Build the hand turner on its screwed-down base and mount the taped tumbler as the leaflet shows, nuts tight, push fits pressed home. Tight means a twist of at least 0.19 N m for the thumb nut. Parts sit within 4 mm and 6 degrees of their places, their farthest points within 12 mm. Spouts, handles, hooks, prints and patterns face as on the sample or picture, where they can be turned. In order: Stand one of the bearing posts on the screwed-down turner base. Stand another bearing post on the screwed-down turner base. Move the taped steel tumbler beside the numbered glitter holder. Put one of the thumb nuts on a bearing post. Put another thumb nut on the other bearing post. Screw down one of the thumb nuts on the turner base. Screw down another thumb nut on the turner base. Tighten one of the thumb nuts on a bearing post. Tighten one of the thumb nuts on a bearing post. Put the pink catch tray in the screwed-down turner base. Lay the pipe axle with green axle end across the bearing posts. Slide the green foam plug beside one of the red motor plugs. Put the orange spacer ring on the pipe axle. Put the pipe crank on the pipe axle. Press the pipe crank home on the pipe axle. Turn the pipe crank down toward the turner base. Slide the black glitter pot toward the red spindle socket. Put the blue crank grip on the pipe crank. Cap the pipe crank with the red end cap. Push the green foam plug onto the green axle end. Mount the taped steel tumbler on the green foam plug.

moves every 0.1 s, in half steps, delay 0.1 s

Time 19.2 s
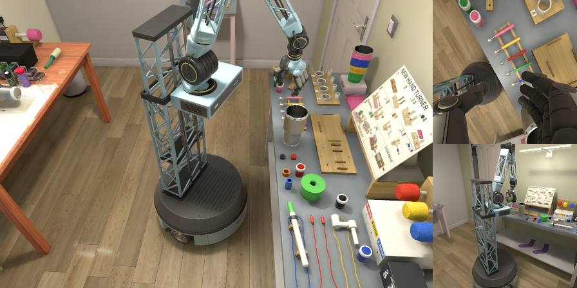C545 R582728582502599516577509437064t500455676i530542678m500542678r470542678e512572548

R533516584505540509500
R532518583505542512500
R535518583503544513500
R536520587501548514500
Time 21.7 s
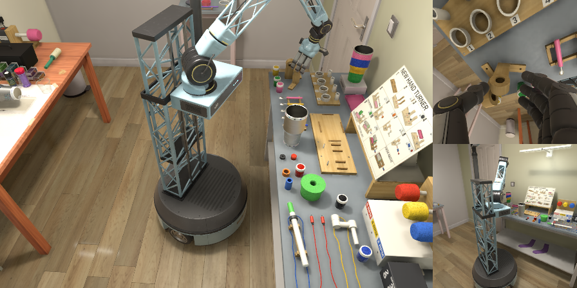C545 R614747658483596522442508419064t500455676i530542678m500542678r470542678e558602594

R490556516
R492546509
R494530508
R495520504
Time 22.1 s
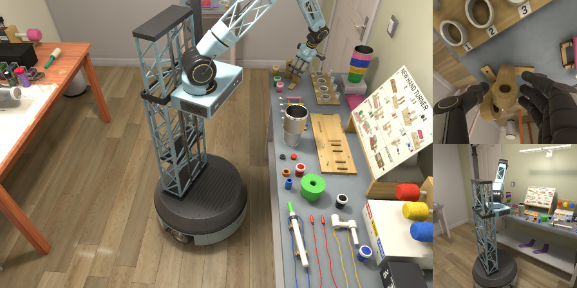C545 R613758661483596522442508419064t500455676i530542678m500542678r470542678e562607597

hold
hold
hold
hold
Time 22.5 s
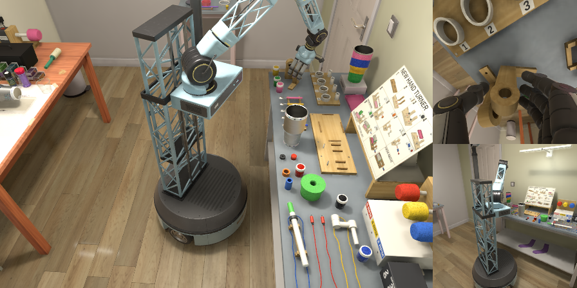C545 R612759662484596522442508419064t500455676i530542678m500542678r470542678e562608597

R499500498500502500500t500501500i500499500m500499500r500499500
Rt500504500i500496500m500496500r500496500
Rt500508500i500492500m500492500r500492500
Rt500511500i500489500m500489500r500489500
Rt500512500i500489500m500489500r500489500
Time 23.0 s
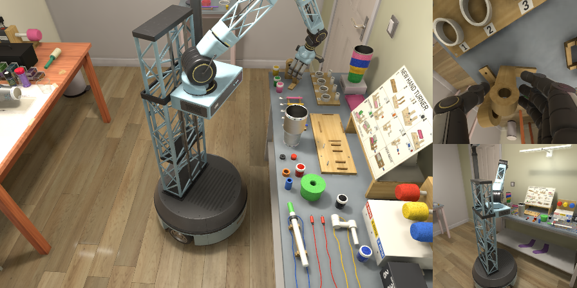C545 R612759661484596522442508419055t500459676i530537678m500537678r470537678e562608597

Rt500503500i500499500m500499500r500499500
Rt500507498i500498499m500497499r500498499
Rt500512496i500495498m500494498r500495498
Rt500520494i500489497m500488497r500489497
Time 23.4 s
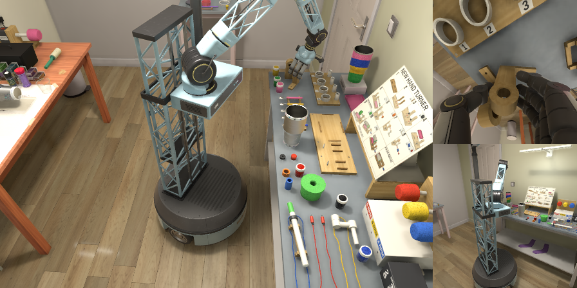C545 R612759661484596522442508419042t500467675i530531678m500532678r470531678e562608597

R500486497t500517495m500488497
R501462494i500493499m500485497r500493499
R505448468500506500500t500512497i500496500m500482496r500496500
R509452426500514500500t500510498m500482497
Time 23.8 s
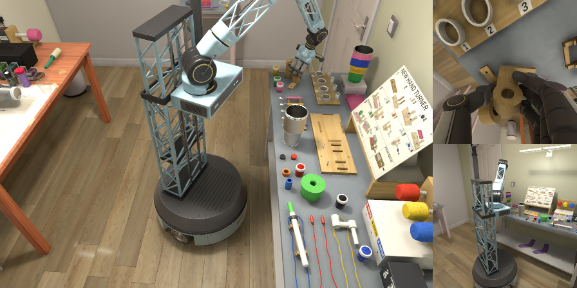C545 R612755661484596522442508419039t500474674i530521675m500535679r470521675e559604595

R514464385500520500500t500507499i500500501m500484497r500500501
R517474364500522500500t500505499i500502501m500486497r500502501e481462420
R517478357500524500500t500503499i500504501m500487497r500503501
R517480354498526501500t500501500i500504501m500489498r500504501
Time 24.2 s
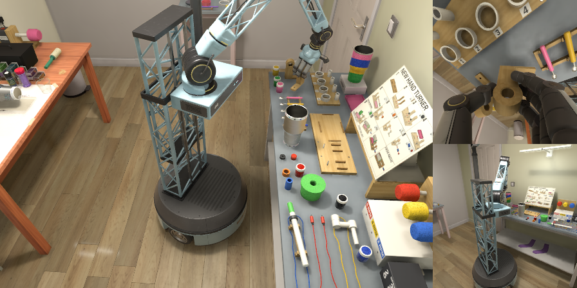C545 R615748638488596524431509428039t500473675i530520676m500535679r470521676e555596580

R515480355498526501500t500500501i500504501m500490498r500504501
R515482358500526500500i500503501r500504501
R517484354500524500500t500501500
R519484353500524500500
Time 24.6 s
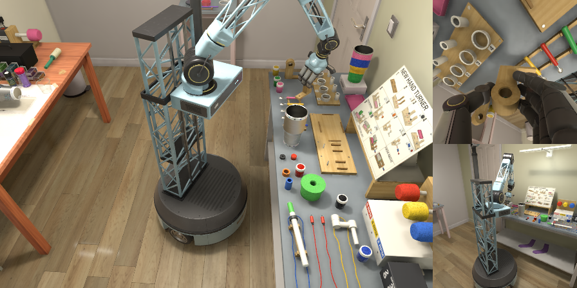C545 R618745609492596526419509442041t500469676i530525677m500533679r470525677e550591567

R517486354498526501500t500502499i500502500m500493498e485490435
R515490355498526501500
R517490354498526501500i500501500m500493498
R518492355500524500500t500505498i500499500m500492498r500499500
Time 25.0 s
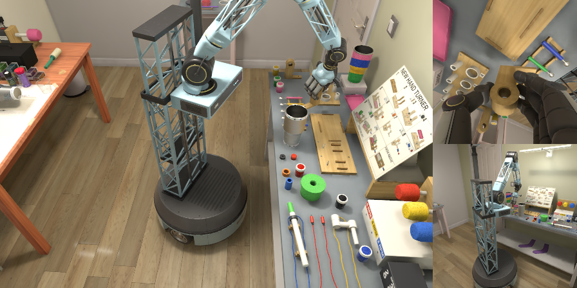C545 R622742580496596527410509457041t500468676i530526677m500532679r470526677e547589554

R518494355500526500500t500508498i500498500m500491498r500498500
R517496354500526500500i500497500
R517496354500526500500t500508498
R518498355500524500500m500490498
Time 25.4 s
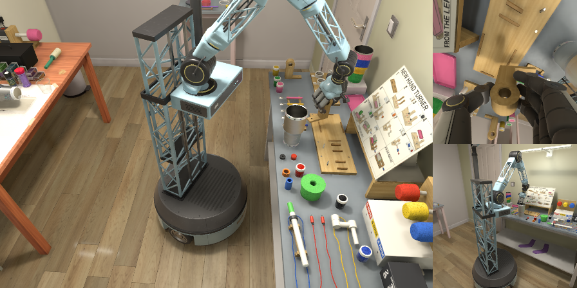C545 R625741551501596528404509474040t500469676i530524677m500532679r470524677e546590543

R517500354498526501500t500506499m500491498e504518442
R517502354498526501500t500504499i500501500r500501500
R517502354499526498500t500503499m500492498
R517504354499526498500i500502500
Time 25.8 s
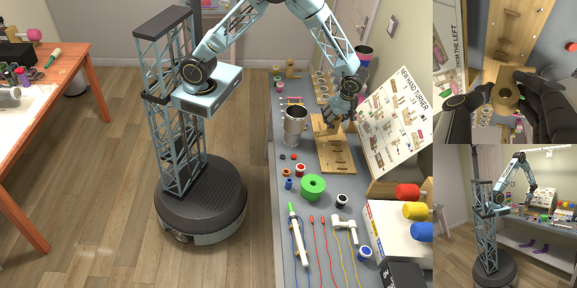C545 R629741521505596527401508491040t500469676i530524677m500532679r470524677e547595531

R516506360499524498500t500503499r500501500
R514510372500522500500m500491498
R512516405500518500500t500505499i500499500r500499500
R506522448t500507499m500491498
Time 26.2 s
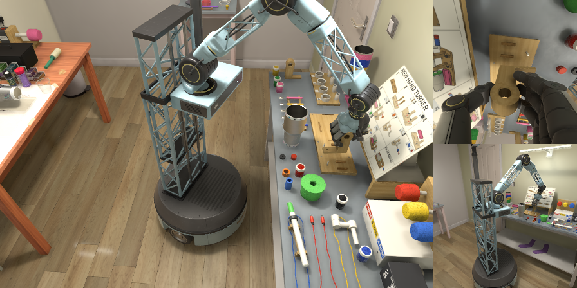C545 R631742494510596526401508507040t500468676i530525677m500532679r470525678e550601521

R503522482497504500500
R500512497
Rt500505499
Rt500504499i500501500m500492498r500501500
